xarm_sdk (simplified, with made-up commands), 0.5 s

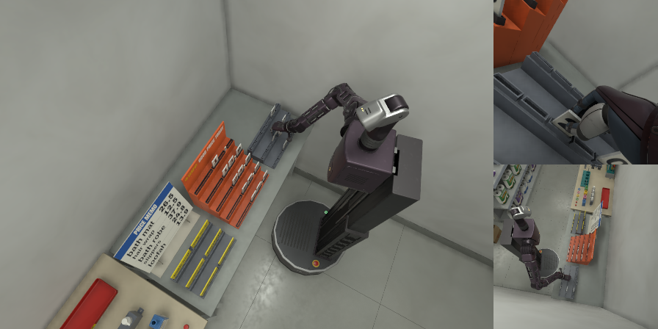R 401 -330 100, 14 -3 -99, 97 -19 14, 1, tips 13 29 104, 20 43 106, 6 44 105, -8 33 55, -18 33 50. Base. Camera 278 558 1483, 14 -42 -90, -95 -30 -1
arm.set_servo_cartesian([401.2, -329.6, 99.9, 171.9, 0.1, 78.8])
arm.set_gripper_position(16)
arm.move_thumb(12.6, 29.3, 104.2)
arm.move_index(20.1, 43.2, 105.5)
arm.move_middle(5.6, 43.6, 104.7)
arm.move_ring(-7.9, 33.5, 54.6)
arm.move_little(-18.1, 32.9, 49.6)
base.move(0.0, 0.0, 0.0)

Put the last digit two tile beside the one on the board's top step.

arm.set_servo_cartesian([403.9, -326.1, 163.2, 171.8, 0.1, 78.8])
arm.set_gripper_position(5)
arm.move_thumb(13.6, 38.5, 101.2)
arm.move_index(18.5, 38.6, 104.0)
arm.move_middle(4.6, 39.6, 102.8)
arm.move_ring(-7.9, 33.5, 51.6)
arm.move_little(-16.6, 32.9, 46.5)
